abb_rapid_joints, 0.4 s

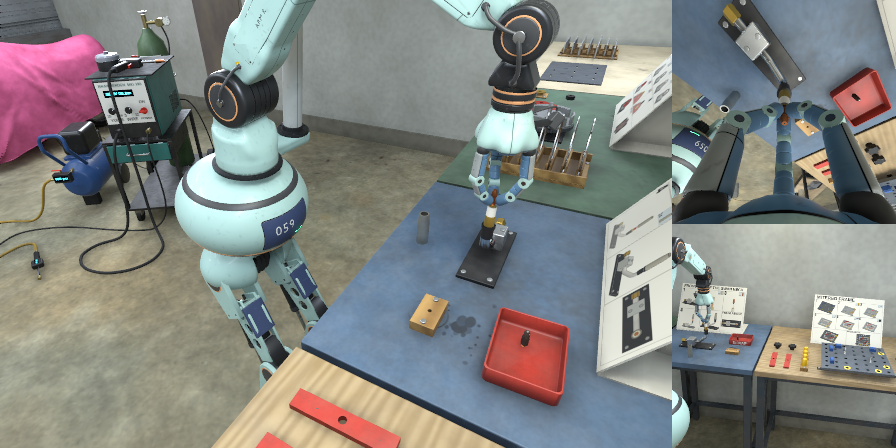R joints -6 25 89 -1 59 69, 521 57 164, 0 -1 -100, 47 -88 0, 4, tips 0 -9 147, 9 5 146, -9 5 147. Torso joints 281. Base. Camera 701 -571 518, -54 64 -55, 78 62 -4
MoveAbsJ [-6.4,25.2,88.7,-1.4,58.9,69.2], vmax, fine, tool0;
g_MoveTo 4.2;
Set_thumb [0.0,-9.4,147.3];
Set_index [9.4,5.1,145.9];
Set_middle [-9.0,4.9,147.1];
Set_torso [281.4];
Set_base [0.0,0.0,0.0];

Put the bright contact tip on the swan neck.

MoveAbsJ [-6.4,25.1,88.8,-1.4,58.8,120.6], vmax, fine, tool0;
g_MoveTo 0.0;
Set_thumb [0.0,3.0,141.0];
Set_index [-3.0,-1.3,138.1];
Set_middle [4.6,-5.8,138.0];
